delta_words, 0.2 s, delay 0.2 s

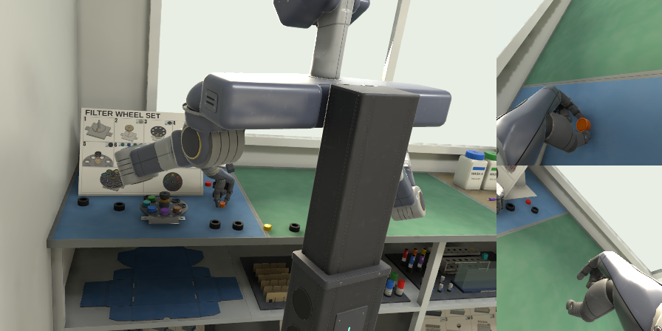R 374 396 1375, 0 100 0, -47 0 88, 25, tips 15 19 124, 15 75 125, 6 44 74, -10 40 66, -21 39 59. L -20 597 1359, 0 100 0, -62 0 -79, 12, tips 15 -26 125, 15 -62 126, 6 -44 74, -10 -40 66, -22 -39 60. Base. Camera 613, 4 32 95, 99 -11 0

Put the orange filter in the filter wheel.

R right 0 close 1t500500500i500500500m500500500r500500500l500500500 L left 28 up 37 near 19 ccw 7 close 12t502485496i502513496m500500495r500500495l502499495 B500500500
